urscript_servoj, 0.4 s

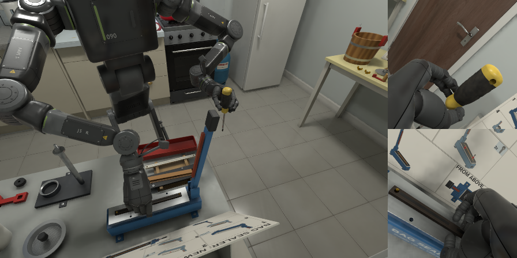R joints 63 29 -95 80 28 -62 89, 548 -153 63, 0 0 -100, 97 -25 0, 12, tips 17 28 106, 18 66 107, 6 43 74, -10 40 66, -22 39 60. L joints 31 61 -79 124 137 70 7, 444 218 237, 81 -55 -20, -56 -83 0, 20, tips 16 -29 124, 24 -63 125, 6 -65 125, -10 -43 56, -22 -42 51. Torso joints 393. Base. Camera 877 -176 659, -63 38 -68, 52 85 -1
servoj([1.0957, 0.5027, -1.6659, 1.3960, 0.4863, -1.0743, 1.5507]) # right
rq_move(224) # right
set_thumb([0.017, 0.028, 0.106]) # right
set_index([0.018, 0.066, 0.107]) # right
set_middle([0.006, 0.043, 0.074]) # right
set_ring([-0.010, 0.040, 0.066]) # right
set_little([-0.022, 0.039, 0.060]) # right
servoj([0.5479, 1.0591, -1.3838, 2.1715, 2.3896, 1.2224, 0.1299]) # left
rq_move(201) # left
set_thumb([0.016, -0.029, 0.124]) # left
set_index([0.024, -0.063, 0.125]) # left
set_middle([0.006, -0.065, 0.125]) # left
set_ring([-0.010, -0.043, 0.056]) # left
set_little([-0.022, -0.042, 0.051]) # left
set_torso([0.393])
set_base([0.000, 0.000, 0.0000])

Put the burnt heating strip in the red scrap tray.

servoj([1.0941, 0.5015, -1.6664, 1.3937, 0.4855, -1.0718, 1.5507]) # right
rq_move(243) # right
set_thumb([0.017, 0.033, 0.106]) # right
set_index([0.018, 0.061, 0.107]) # right
set_middle([0.006, 0.044, 0.075]) # right
set_little([-0.021, 0.039, 0.060]) # right
rq_move(240) # left
set_thumb([0.018, -0.046, 0.119]) # left
set_index([0.023, -0.056, 0.123]) # left
set_middle([0.006, -0.058, 0.123]) # left
set_little([-0.021, -0.042, 0.051]) # left
set_base([0.000, 0.000, 0.0001])
